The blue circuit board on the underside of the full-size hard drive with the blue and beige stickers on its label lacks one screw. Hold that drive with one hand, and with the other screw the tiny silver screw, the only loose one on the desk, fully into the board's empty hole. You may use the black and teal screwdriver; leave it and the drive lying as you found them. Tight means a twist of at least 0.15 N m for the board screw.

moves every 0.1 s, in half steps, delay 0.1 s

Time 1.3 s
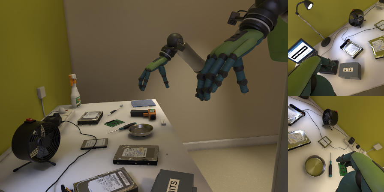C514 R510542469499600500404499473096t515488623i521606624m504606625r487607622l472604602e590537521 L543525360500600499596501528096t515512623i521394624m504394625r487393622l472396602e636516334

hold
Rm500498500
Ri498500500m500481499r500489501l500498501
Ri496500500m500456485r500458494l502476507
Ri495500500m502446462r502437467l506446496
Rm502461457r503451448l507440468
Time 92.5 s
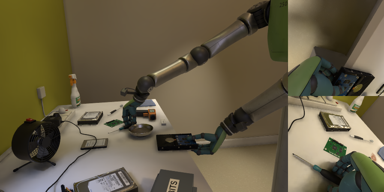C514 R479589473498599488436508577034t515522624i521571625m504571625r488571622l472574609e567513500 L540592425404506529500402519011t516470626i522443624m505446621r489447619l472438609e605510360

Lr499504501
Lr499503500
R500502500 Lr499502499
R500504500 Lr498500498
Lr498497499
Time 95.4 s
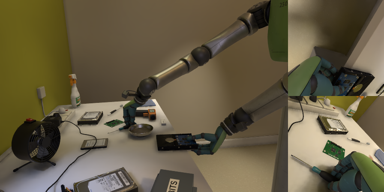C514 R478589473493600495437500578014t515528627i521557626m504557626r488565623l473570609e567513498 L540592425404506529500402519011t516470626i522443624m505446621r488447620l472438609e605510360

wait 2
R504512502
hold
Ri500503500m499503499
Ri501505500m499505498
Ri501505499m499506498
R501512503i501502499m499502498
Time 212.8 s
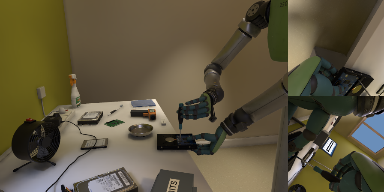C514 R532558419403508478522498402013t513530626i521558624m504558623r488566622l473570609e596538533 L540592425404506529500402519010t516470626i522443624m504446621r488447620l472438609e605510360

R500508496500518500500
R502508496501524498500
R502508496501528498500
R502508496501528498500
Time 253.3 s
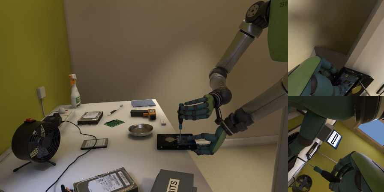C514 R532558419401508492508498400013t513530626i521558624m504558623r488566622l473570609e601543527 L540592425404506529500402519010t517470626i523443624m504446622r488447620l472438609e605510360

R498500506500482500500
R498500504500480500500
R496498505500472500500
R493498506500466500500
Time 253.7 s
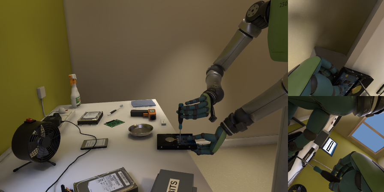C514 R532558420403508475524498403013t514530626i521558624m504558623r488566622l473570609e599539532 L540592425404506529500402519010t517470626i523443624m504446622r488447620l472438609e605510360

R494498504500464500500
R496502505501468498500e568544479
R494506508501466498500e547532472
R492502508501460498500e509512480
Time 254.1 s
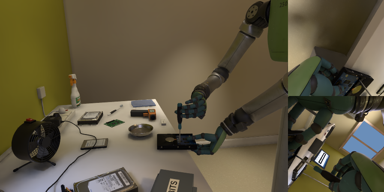C514 R531558420413509452548498413013t514530626i521558624m504558623r488566622l473570609e607543533 L540592425404506529500402519010t517470626i523443624m504446622r488447620l472438609e605510360

R493502506500458500500e480496485
R491500505500458500500
R491500505498456499500
R491500505500456500500 Li498511496
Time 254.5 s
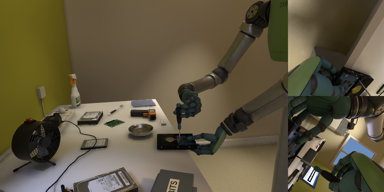C514 R530558421433509427574499432013t514530626i521558624m504558623r488566622l473570609e604543530 L540592425404506529500402519010t517470626i523443624m504446622r488447620l472438609e605510360

R492500503500458500500
R492500503501456498500
R491502501501456498500
R490502498500458500500
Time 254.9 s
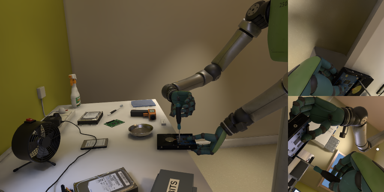C514 R529558421460508409592498460013t514530626i521558624m504558623r488566622l473570609e592538524 L540592425404506529500402519010t516470626i522444624m504446622r488447620l472438609e605510360

R493500497500458500500
R490500498502458501500
R492500499502468501500 Li499510495
R494500498503478499500
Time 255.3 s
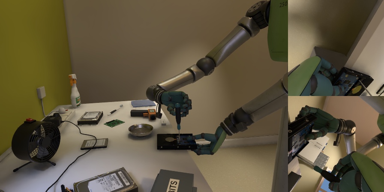C514 R528558420490508401599499490013t514530626i521558624m504558623r488566622l473570609e578527509 L540592425404506529500402519010t516470626i522444624m504446622r488447620l472438609e605510360

R498500499503488499500 Lt500477493i499510496
R499500497500496500500 Lt500478493
Li499510496
hold
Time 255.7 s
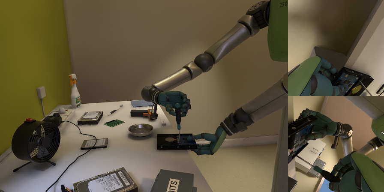C514 R528558420498508400600498498013t514530626i521558624m504558624r488566622l473570609e573522501 L540592425404506529500402519010t516470626i522443624m504446622r488447620l472438609e605510360

hold
R500504500500502500500
R502506501500506500500
R502506501500510500500
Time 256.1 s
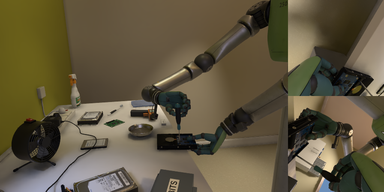C514 R528558420497508400600498496013t514530626i521558624m504558624r488566622l473570609e573522501 L540592425404506529500402519010t516470626i522444624m504446622r488447620l472438609e605510360

R503508503500514500500
R506508502503522499500 Lt499478493
R509508504503534499500
R510508502500542500500
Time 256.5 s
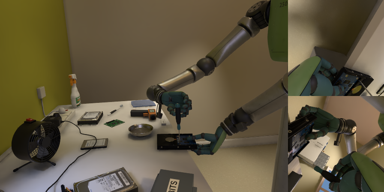C514 R528558420483509402598498482013t513530626i521558624m504558624r488566622l473570609e578528509 L540592425404506529500402519010t516470626i522444624m504446622r488447620l472438609e605510360

R511508500500544500500
R511508500500546500500
R511508500500546500500
R509508499500546500500
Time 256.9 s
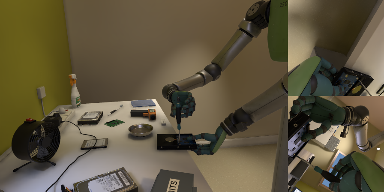C514 R529558420452508413587499452013t513530626i521558624m504558623r488566622l473570609e592538524 L540592425404506529500402519010t516470626i522443624m504446622r488447620l472438609e605510360

R508506497501548498500
R509506495501546498500
R509508495500546500500
R509508495502548501500e545518506
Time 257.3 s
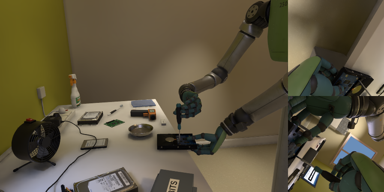C514 R530558420426509434566498425013t513530626i521558624m504558623r488566622l473570609e604543530 L540592425404506529500402519010t516470626i522444624m504446622r488447620l472438609e605510360

R509508493502548501500e516504513
R509504493499542502500e460472527
R506504496499538502500e435458525
R503506497500536500500e454474500
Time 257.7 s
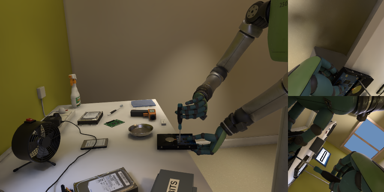C514 R531558420408508461539498408013t513530626i521558624m504558623r488566622l473570609e605542534 L540592425404506529500402519010t516470626i522444624m504446622r488447620l472438609e605510360

R504506495501538498500e484500476
R505506493500540500500e506518461
R505506493502532501500e514522461
R504506495503522499500e515518469
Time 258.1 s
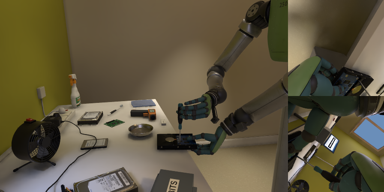C514 R531558419401508487513498401013t513530626i521558624m504558623r488566622l473570609e599541530 L540592425404506529500402519010t516470626i522444624m504446622r488447620l472438609e605510360

R503506499501514498500e510510482
Lm500504498
R498504504500492500500
R498500506501480498500
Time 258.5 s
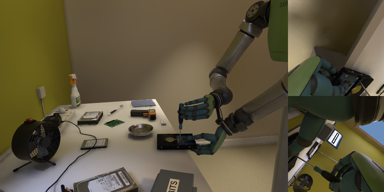C514 R532558419401508494506498400013t513530626i521558624m504558623r488566622l473570609e601543526 L540592425404506529500402518010t516470626i522444624m504446622r488447620l472438609e605510360

R497500507501478498500
R497500503500482500500
R496498505500478500500
R495498507500468500500
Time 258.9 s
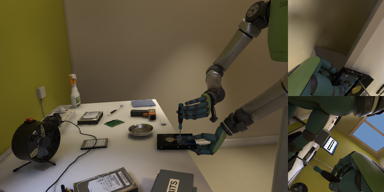C514 R532558419403508478522498402013t514530626i521558624m504558623r488566622l473570609e598539532 L540592425404506529500402518010t516470626i522444624m504446621r488447620l472438609e605510360

R494498504498464499500
R495500502498466499500
R496504505501468498500
R495506511503466499500
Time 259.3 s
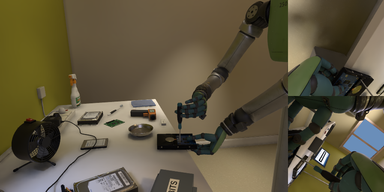C514 R531558420411509454546498411013t514530626i521558624m504558623r488566622l473570609e606543533 L540592425404506529500402518010t516470626i522443624m504446621r488447620l472438609e605510360

R490498509500460500500
R491498505498458499500
R491498505498456499500
R493500506500456500500
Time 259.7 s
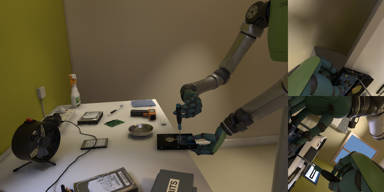C514 R530558421429509430570498429013t514530626i521558625m504558623r488566622l473570609e607545529 L540592425404506529500402518010t516470626i522444624m504446621r488447620l472438609e605510360

R492500503500458500500
R493500501500458500500
R493500501500456500500
R490502502502456501500
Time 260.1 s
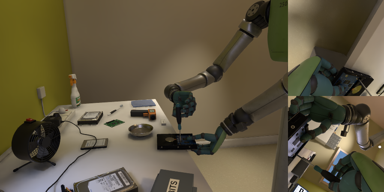C514 R529558421455508411589498455013t514530626i521558624m504558623r488566622l473570609e595539524 L540592425404506529500402518010t516470626i522444624m504446621r488447620l472438609e605510360

R489500500502458501500
R490500498501460498500
R493500497501460498500
R494500498502470501500
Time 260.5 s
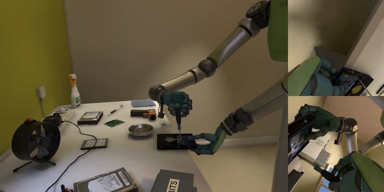C514 R528558421485508401599498485013t514530626i521558625m504558623r488566622l473570609e580530512 L540592425404506529500402519010t516470626i522444624m504446621r488447620l472438609e605510360

R494500498502482501500
R498500499
Lm501504497
hold
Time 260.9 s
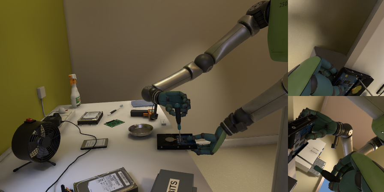C514 R528558420497508400600498497013t514530626i521558625m504558623r488566622l473570609e573522501 L540592425404506529500402518010t516470626i522444624m504446621r488447620l472438609e605510360

hold
R500498500500498500500 Lm500504498
R500494500
R498496499
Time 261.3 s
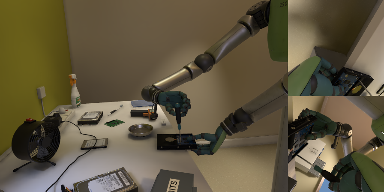C514 R528558420498508400600498498013t514530626i521558624m504558623r488566622l473570609e573522501 L540592425404506529500402518010t516470626i522444624m504446621r488447620l472438609e605510360

R497500503
hold
hold
hold
R498502499
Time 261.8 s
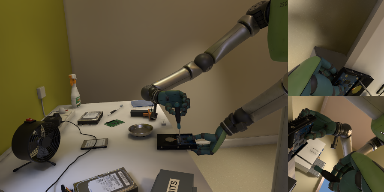C514 R528558420498508400600498498013t514530626i521558625m504558623r488566622l473570609e573522501 L540592425404506529500402518010t516470626i522444624m504446621r488447620l472438609e605510360

R496502500
R497500501
hold
hold
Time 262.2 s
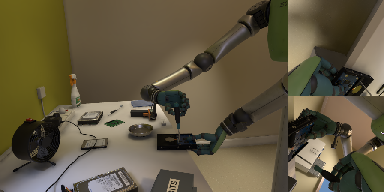C514 R527558420498508400600498498013t514530626i521558624m504558623r488566622l473570609e572521500 L540592425404506529500402518010t516470626i522444624m504446621r488447620l472438609e605510360

hold
hold
R497500501
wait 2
R500502500
R500504500500502500500
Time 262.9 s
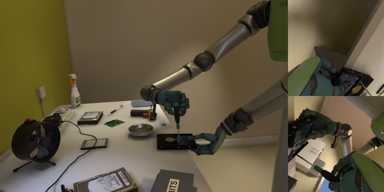C514 R527558421498508400600498498013t514530626i521558624m504558623r488566622l473570609e572521500 L540592425404506529500402518010t516470626i522444624m504446621r488447620l472438609e605510360

R503504499500506500500
R502502501500512500500
R504502502500514500500
R504502502500512500500
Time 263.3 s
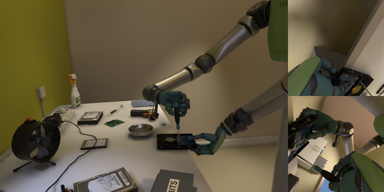C514 R527558421492508401600498492013t514530626i521558624m504558623r488566622l473570609e574524504 L540592425404506529500402518010t516470626i522444624m504446621r488447620l472438609e605510360

R502502501500508500500
hold
hold
R500500500
R502500501
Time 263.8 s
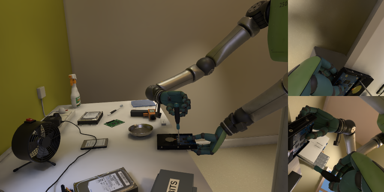C514 R527558421487508401599499487013t514530626i521558624m504558623r488566622l473570609e577527508 L540592425404506529500402518010t516470626i522444624m504446621r488447620l472438609e605510360

R500500500500496500500
R500500500500492500500
R499500497500490500500
R499500497500492500500
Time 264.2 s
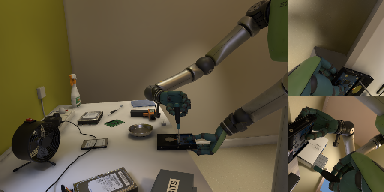C514 R528558421491508401600499491013t514530626i521558624m504558623r488566622l473570609e576526507 L540592425404506529500402518010t516470626i522444624m504446621r488447620l472438609e605510360

R501500498500498500500
R499502502500506500500
R499502502500510500500
R502502501501508498500
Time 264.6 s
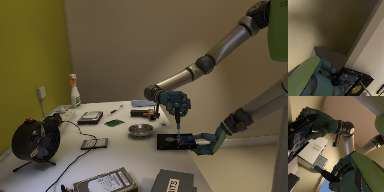C514 R527558421490508401599499490013t514530626i521558624m504558623r488566622l473570609e576525506 L540592425404506529500402518010t516470626i522444624m504446621r488447620l472438609e605510360

hold
R499502502500502500500
hold
hold
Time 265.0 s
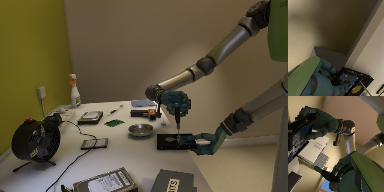C514 R528558421487508401599498487013t514530626i521558624m504558623r488566622l473570609e577527509 L540592425404506529500402518010t516470626i522444624m504446621r488447620l472438609e605510360

R500500500
hold
R501500498500496500500
R499500497500492500500
R499500497500490500500
R498500499500492500500
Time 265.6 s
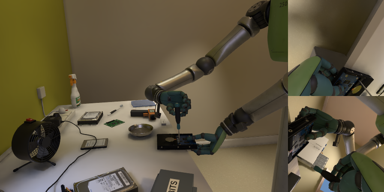C514 R528558421490508401599498490013t514530626i521558624m504558623r488566622l473570609e576526507 L540592425404506529500402518010t516470626i522444624m504446621r488447620l472438609e605510360

R498500499500500500500
R500502500500506500500
R501502503500508500500
R502502501500508500500
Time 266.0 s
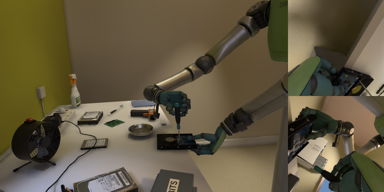C514 R528558421491508401600498491013t514530626i521558624m504558623r488566622l473570609e576525506 L540592425404506529500402518010t516470626i522443624m504446621r488447620l472438609e605510360

R500502500500506500500 Lm500504499
hold
hold
hold
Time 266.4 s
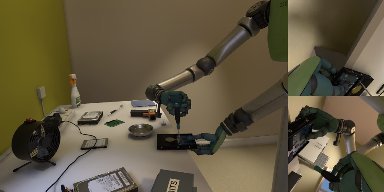C514 R528558421487508401599498487013t514530626i521558624m504558623r488566622l473570609e577527509 L540592425404506529500402518010t516470626i522444624m504446622r488447620l472438609e605510360

R502500501 Lm501504498
hold
R500500500500496500500
R499500497500492500500 Lm500504498
R498500495500490500500
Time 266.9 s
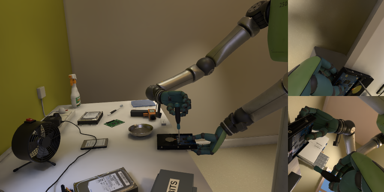C514 R528558421488508401599498488013t514530626i521558624m504558623r488566622l473570609e577527508 L540592425404506529500402518010t516470626i522444624m505446622r488447620l472438609e605510360

R497500497500492500500
R501500498500500500500
R502500501500506500500
R501502503500508500500
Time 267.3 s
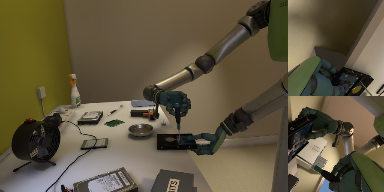C514 R528558420493508401600498492013t514530626i521558624m504558624r488566622l473570609e575525505 L540592425404506529500402518010t516470626i522444624m505446621r488447620l472438609e605510360

R500502504500508500500
hold
hold
hold
